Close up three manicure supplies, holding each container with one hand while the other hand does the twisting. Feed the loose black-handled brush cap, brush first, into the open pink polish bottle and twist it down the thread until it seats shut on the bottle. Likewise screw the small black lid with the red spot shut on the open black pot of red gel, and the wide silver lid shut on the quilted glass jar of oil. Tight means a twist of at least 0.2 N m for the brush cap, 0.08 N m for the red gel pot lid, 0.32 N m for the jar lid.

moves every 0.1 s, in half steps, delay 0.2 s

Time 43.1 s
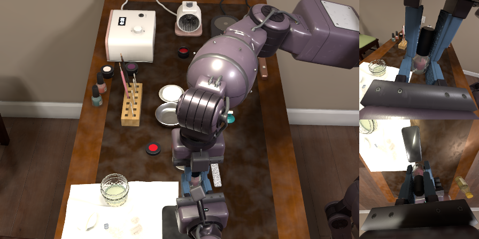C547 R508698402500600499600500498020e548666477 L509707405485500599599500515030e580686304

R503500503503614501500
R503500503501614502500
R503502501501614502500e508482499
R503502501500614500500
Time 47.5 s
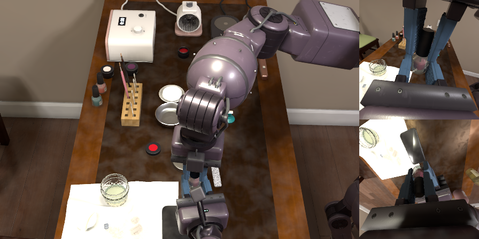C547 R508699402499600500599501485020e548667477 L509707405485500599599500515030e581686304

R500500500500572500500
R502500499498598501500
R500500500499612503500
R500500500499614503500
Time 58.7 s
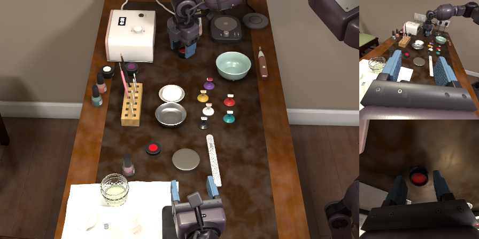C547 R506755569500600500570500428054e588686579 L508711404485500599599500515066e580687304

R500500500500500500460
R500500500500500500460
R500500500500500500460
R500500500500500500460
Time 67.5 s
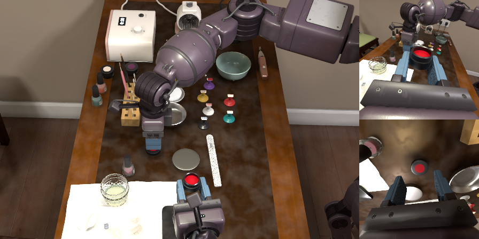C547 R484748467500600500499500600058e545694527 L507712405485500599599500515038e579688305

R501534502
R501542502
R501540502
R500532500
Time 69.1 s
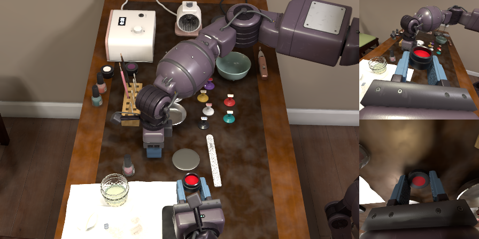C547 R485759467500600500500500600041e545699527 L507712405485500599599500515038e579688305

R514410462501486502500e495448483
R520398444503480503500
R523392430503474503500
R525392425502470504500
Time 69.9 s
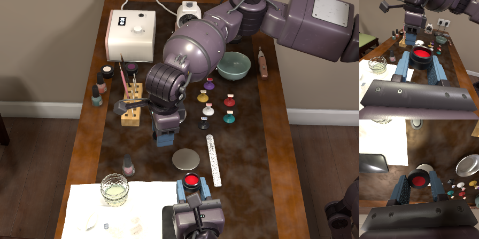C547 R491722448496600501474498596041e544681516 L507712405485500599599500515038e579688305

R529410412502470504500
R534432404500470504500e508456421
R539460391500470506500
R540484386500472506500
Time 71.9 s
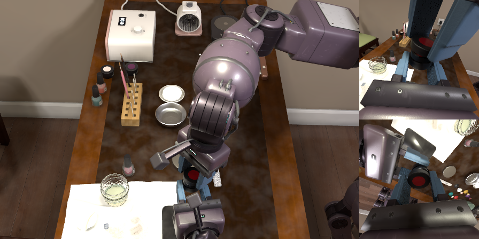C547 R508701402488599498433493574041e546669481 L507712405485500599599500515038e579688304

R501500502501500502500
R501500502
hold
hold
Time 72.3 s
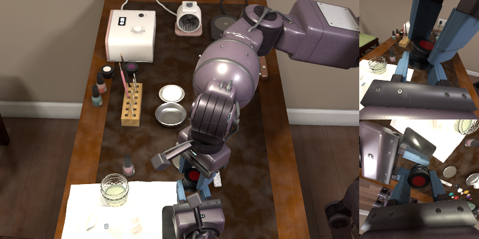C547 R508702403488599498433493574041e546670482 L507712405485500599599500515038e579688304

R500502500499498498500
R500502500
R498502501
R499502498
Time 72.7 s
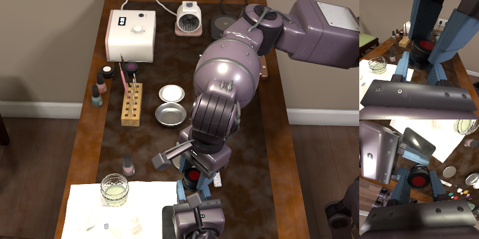C547 R508702403488599498433493574041e546670482 L507712405485500599599500515038e579688304

R497504499
R495504498
R493504499
R493502499
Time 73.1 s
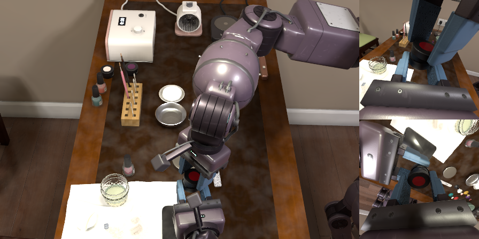C547 R508703403488599498432493573041e546670482 L507712405485500599599500515038e579688304

R496502500500500496500
R498504501501500491500
R500502500502500488500
R499500498502500488500
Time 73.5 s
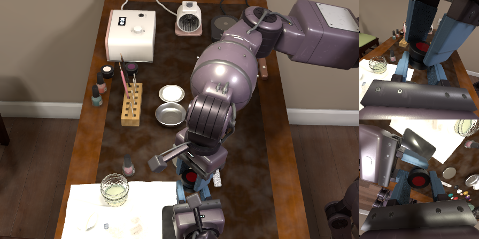C547 R507703403489599498432494573041e546671481 L507712405485500599599500515038e579688304

R499500498502500488500
R500502500501500491500
R500504500
R502504499
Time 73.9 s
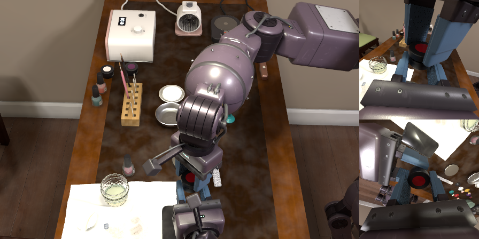C547 R507704403498600499432499573041e546672478 L507712404485500599599500515038e579688304

R504504498
hold
hold
hold
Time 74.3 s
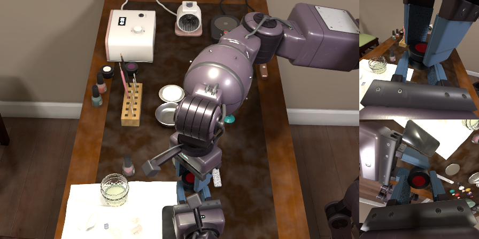C547 R507704403500600499432500573041e546672478 L507713404485500599599500515038e579689304

R502502499500504500500
R502502499500516500500
R502504499500554500500
R503504497500592500500
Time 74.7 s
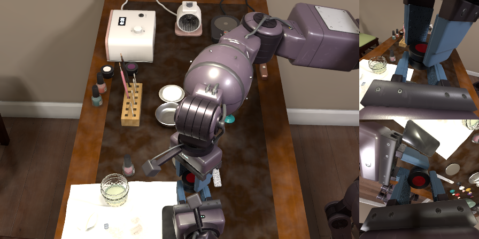C547 R507704403500600499433500574041e546672478 L507712405485500599599500515038e579689304

R503504497500610500500
R503504497500614500500
R501504497501616502500
R501504497501616502500e506488498
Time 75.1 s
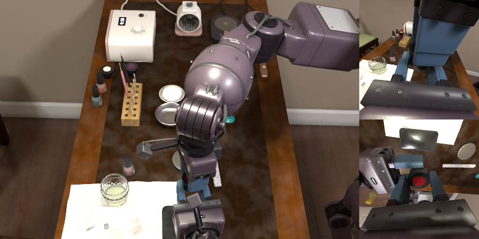C547 R507704402500600500483500598041e546672478 L508712405485500599599500515038e579689304

R501504497501614502500
R499502498501614502500
R499504498501616502500
R499504498499616503500
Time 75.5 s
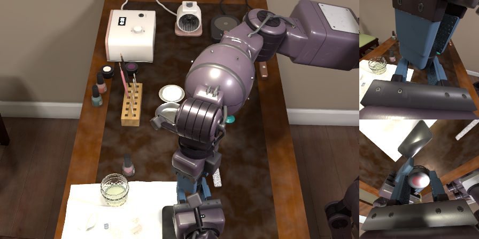C547 R507704402500600500562500579041e547669477 L508712405485500599599501515038e579688305

R499502498499614503500e505486496
R499502498501614502500
R498504501501616502500
R498506501502616504500
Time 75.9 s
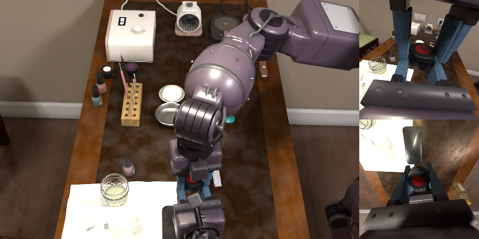C547 R506704401500600501600500507041e548668476 L508712405485500599599501515038e579688304

R499504503502614504500
R501502502502614504500
R499502503502616504500
R500504504502616504500e507480501
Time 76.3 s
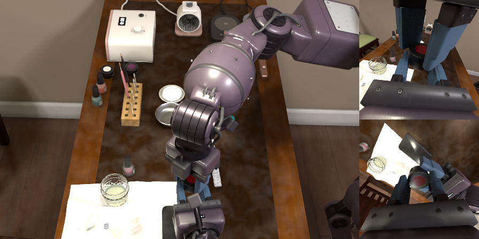C547 R506704401501600501572500431041e549666475 L508713405485500599599501515038e579689305

R502504504502614504500
R502502504501612502500
R502504504501602502500
R503506503501586502500
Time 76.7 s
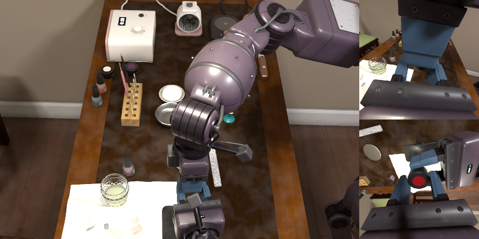C547 R506704402501600500496500400041e550662476 L508712405485500599599501515038e579689305

R503504503502566499500e500502504
R503502501502550499500e496512500
R501504502502528499500
hold
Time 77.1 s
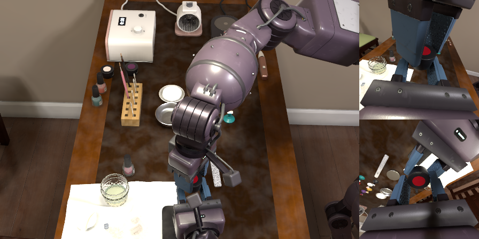C547 R506704402500600500442500419041e550661476 L508713405485500599599500515038e579689305

hold
hold
R502506499501514497500
R503504501502528499500
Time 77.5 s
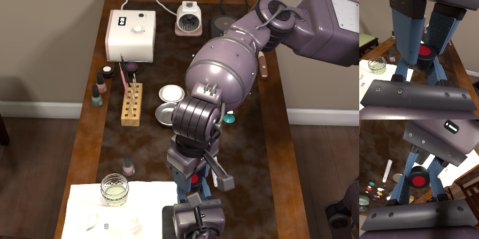C547 R506704403500600500429500430041e550662477 L508712405485500599599500515038e579688305

R503502501502538499500
R503504501502538499500
R503504501502526499500
hold
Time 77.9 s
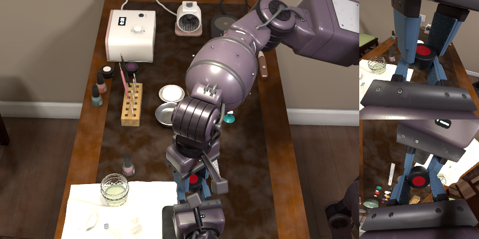C547 R506704403500600500420500440041e550661476 L508712405485500599599500515038e579688305

hold
hold
L499498498500498500519
hold
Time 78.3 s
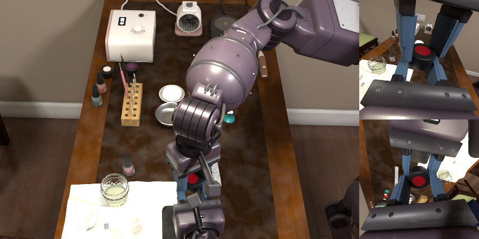C547 R506704403500600500412500453041e550661476 L508712405486500599599500514038e579688305

hold
L500500500
hold
hold
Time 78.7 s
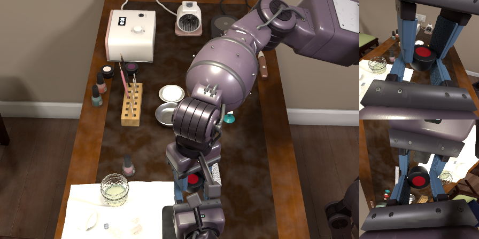C547 R506705403501600501412501453041e550661476 L507712405485500599599500515056e579688304

R500494500
R500484500
R499474509
R499470524500498500500 L500500500
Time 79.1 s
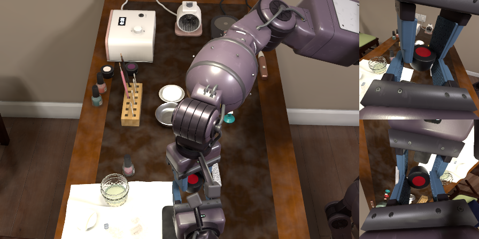C547 R506705403501600501412501453041e550661476 L507712405485500599599500515057e579688304

R500480552499496498500e492490555
R498500583499492498500e482508594
R497520607500490500500
R498528620500490500500
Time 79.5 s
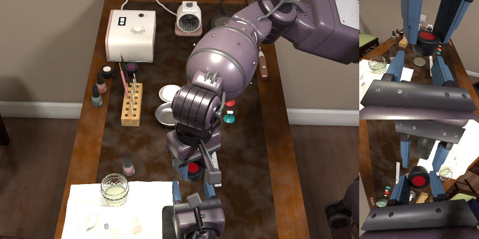C547 R506699408501600501413501451041e550658482 L508712405485500599599500515057e579689304

R501532623500488500500
R498536626499488498500
R498540626501490497500
R497536624502490499500
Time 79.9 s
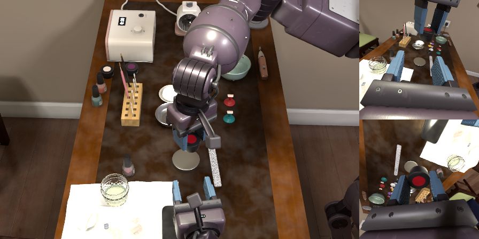C547 R506705432500600500417500445041e548661507 L508712404485500599599500515057e579689304

R499534624500488500500
R499536624500488500500e535518600
R499538624501488497500e541514594
R499536624502488499500
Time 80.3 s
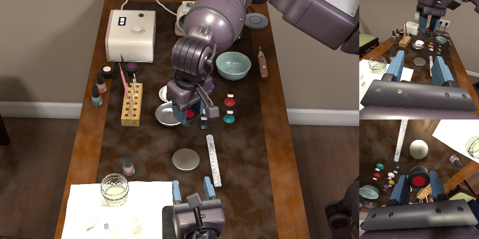C547 R506713459500600500422500438041e552666531 L508712405485500599599500515057e579689304

R497536624500490500500
R497536624499490498500
R499534624500488500500
R499536624500488500500e553516565
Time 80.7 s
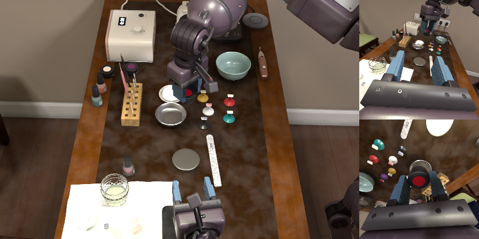C547 R506721485500600500427501432041e561670551 L507712405485500599599500515057e579688304

R497538624500490500500
R498536622500490500500
R499536624502488499500
R497536624502488499500
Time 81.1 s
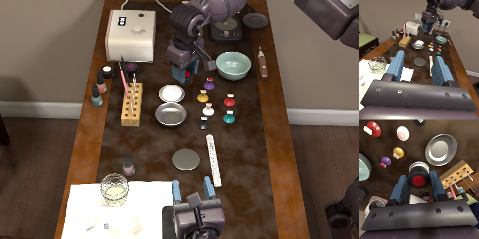C547 R506729512500600500433500426041e572674565 L507712405485500599599500515057e579688304

R498536622500490500500e542512534
R499536624500490500500e540506529
R498536622500490500500
R499538617500490500500
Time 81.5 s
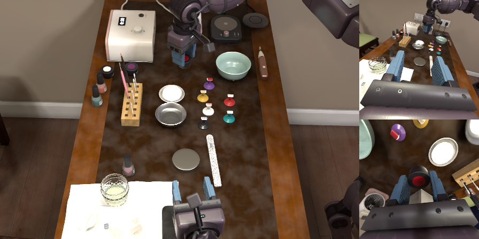C547 R506737538501600500439501420041e582678574 L507712405485500599599500515057e579688304

R499542602500490500500
R500546578500492500500
R499542546
R499532520
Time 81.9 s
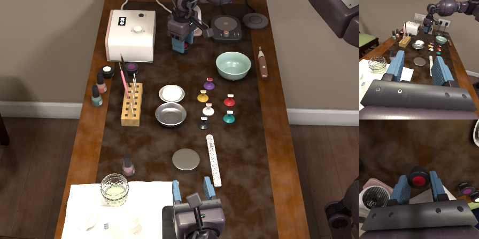C547 R506745563501600500446500416041e588681579 L507712405485500599599500515057e579688304

R500520504
hold
R500502500
hold
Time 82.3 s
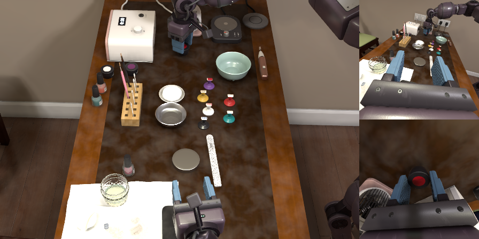C547 R506752569500600500447500415041e588683579 L507712405485500599599500515057e579688305

hold
R499500498
R499504498500498500500
R498508496
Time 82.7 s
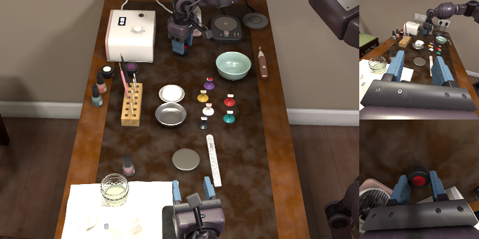C547 R506752569500600500447500415041e588684579 L507712405485500599599500515057e579688304

R499510498
R500510500
R501510502
R500510500
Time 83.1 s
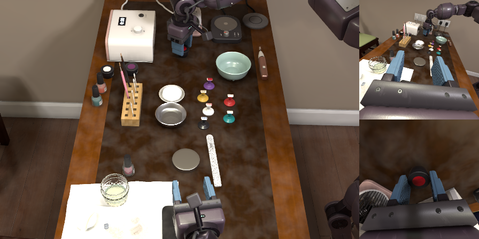C547 R505754569500600500448500415041e587684579 L507712405485500599599500515057e579688304

R500510500
R500500500
hold
hold
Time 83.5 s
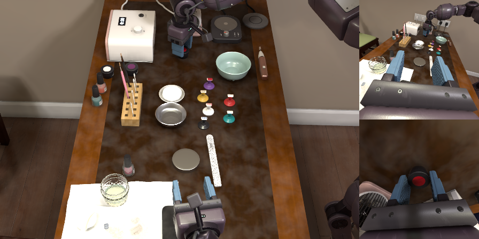C547 R505755569500600500448500415041e587684579 L508712405485500599599500515057e579688305

hold
hold
hold
R500500500500500500513
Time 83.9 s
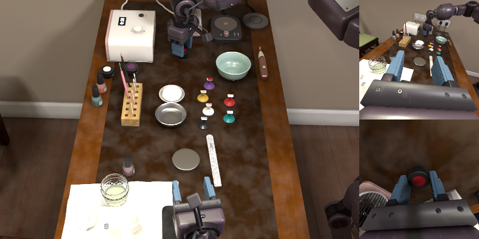C547 R505755569500600500448500415041e587685579 L507712405485500599599500515057e579688304

hold
hold
hold
hold
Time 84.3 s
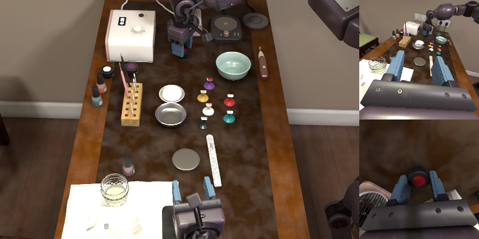C547 R505755569500600500448500415041e587684579 L507712405485500599599500515057e579688304

hold
hold
hold
R498488496 L501496502507500501535
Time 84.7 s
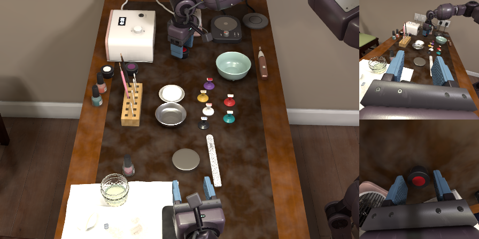C547 R505755569500600500448500415054e587684579 L507712405485500599599500515057e579688304

R497474486501498502534 L501490502516500502500
R488460461502492504500 L501484502523500503500
R480456435502484504500 L501478502530500505500
R469456405502478506500 L501480502528500506500
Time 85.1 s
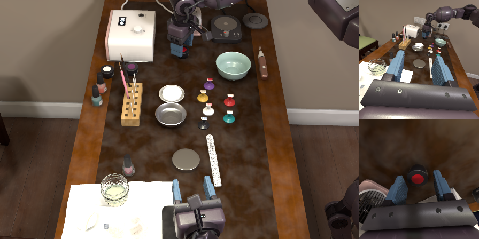C547 R505752568500600500448500415054e587684579 L508711405485494599599500515057e579690304

R463462385503474507500 L501488502521500504500
R463464374503470507500e449484460 L500492500
R463464373503470507500
R461462373503470507500 L500498500
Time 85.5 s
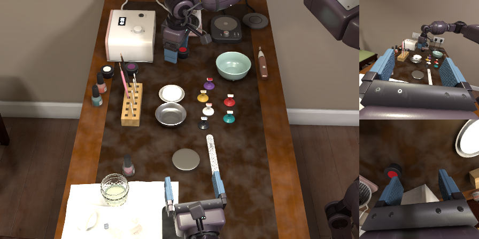C547 R499743549495600502461500408080e582682575 L508707405485476596599500515092e578694305

R462464375501472508500
R461464373499472509500
R463464373499472509500e445486434
R463464373501470508500
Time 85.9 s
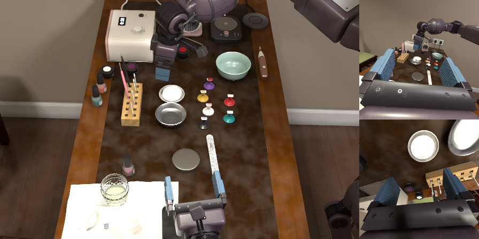C547 R491736522489599502482500402088e570680564 L508707405485475596599500515092e578695305

R463464373501470508500
R463466373499472509500
R463466373498472510500
R462470371498470510500e457492407
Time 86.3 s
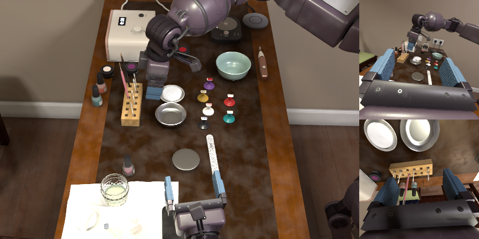C547 R482728495483599500504500400088e557677548 L508707405485474596599500515092e578695305

R462478371498470510500e461492401
R461488369498472510500
R461496369497472508500
R461502369497472508500
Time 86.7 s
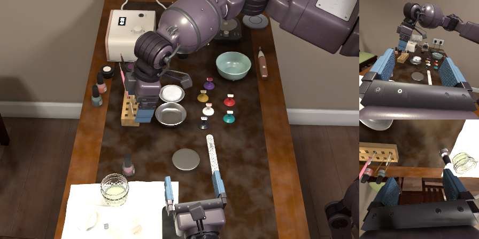C547 R474722468478597494525500403088e548676529 L508707405485474596599500515092e578695305

R463504373497472508500
R468516390497476508500
R476532415496482506500
R485552452497490503500
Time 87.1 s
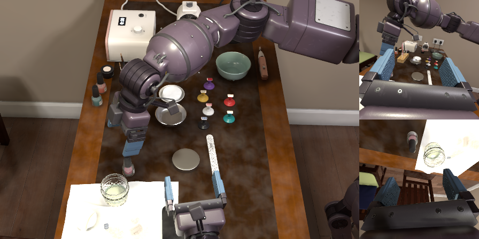C547 R466721440474596487544500410088e542680503 L508707405485475596599500515092e578695305

R492564480499496503500
R497558497
R498538501
R498518501
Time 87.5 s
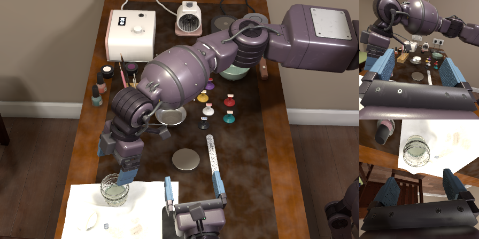C547 R462731428473595483552500415088e542687490 L508707405485475596599500515092e578695305

hold
R501502502
hold
hold
